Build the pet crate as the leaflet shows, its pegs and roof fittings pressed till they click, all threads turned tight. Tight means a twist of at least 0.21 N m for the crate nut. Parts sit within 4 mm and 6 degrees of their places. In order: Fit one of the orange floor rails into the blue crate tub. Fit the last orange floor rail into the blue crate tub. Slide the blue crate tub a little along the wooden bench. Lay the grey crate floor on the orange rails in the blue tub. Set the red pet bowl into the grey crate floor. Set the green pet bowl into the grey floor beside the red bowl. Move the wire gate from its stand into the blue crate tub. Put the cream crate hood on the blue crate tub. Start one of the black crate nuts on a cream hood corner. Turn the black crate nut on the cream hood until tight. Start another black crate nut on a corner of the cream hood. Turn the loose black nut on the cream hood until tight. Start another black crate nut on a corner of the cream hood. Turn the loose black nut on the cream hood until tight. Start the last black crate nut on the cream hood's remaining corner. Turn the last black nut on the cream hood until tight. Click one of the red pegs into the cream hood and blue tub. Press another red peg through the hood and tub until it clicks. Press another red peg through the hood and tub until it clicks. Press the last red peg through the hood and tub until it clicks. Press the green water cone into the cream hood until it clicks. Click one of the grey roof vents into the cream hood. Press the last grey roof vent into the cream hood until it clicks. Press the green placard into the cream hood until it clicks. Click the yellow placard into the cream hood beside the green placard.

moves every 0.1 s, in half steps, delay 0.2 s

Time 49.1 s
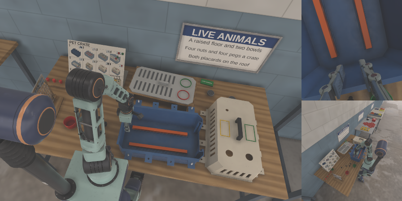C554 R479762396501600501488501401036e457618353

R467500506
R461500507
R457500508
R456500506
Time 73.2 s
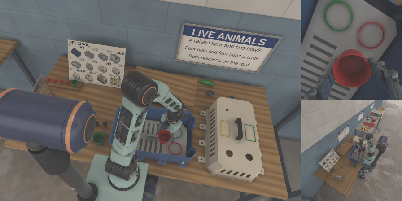C554 R539763380488599496554503416075e503624357

R547524477496522499500
R524514487498512498500
hold
R500500500
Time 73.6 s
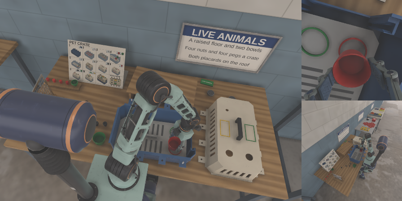C554 R551768373487599496535501406075e511628361

hold
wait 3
R500498502
hold
hold
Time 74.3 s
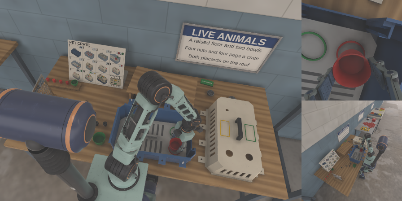C554 R552769373487599496535501406075e511628361

hold
R502516502
R504532501500502500500
R506536501
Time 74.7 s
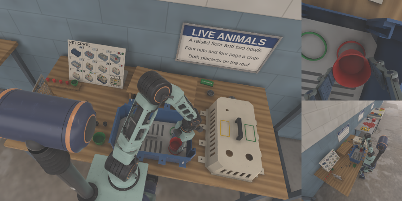C554 R552770373487599496535501406075e512629362

R504530501
R502524502
R500520500
R500512500
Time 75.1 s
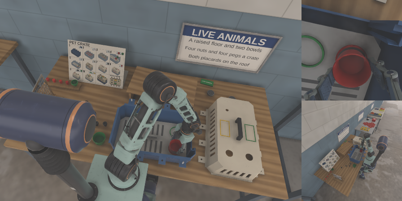C554 R553777374487599496534501406075e516633365

hold
hold
R502500500
R504500497
hold
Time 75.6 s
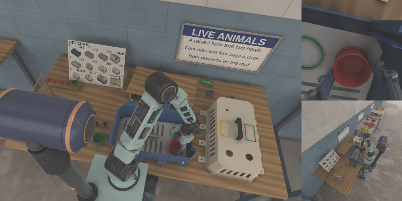C554 R553778374487599496534501406075e517634366

hold
hold
R500500500500500500513
hold
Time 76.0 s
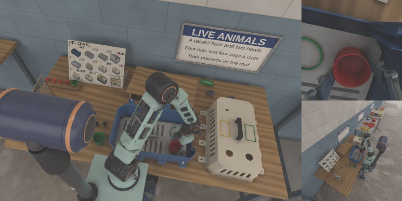C554 R553778373487599496534501406075e517634366

hold
hold
hold
hold
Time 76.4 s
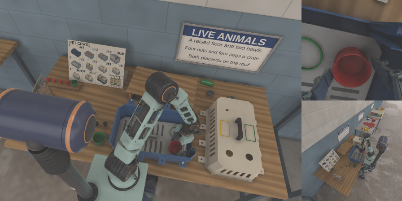C554 R553778373487599496534501406088e517634366

R500474500
R498448500500498500500
R487436506502486498500
R474438515504472497500
R458448524504466497500
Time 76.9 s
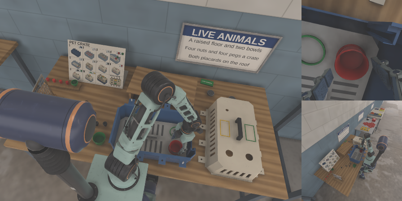C554 R552769374488599497538501408088e511628361

R444462529502464498500
R437470534502462498500
R433476533502462500500
R432480529502462500500
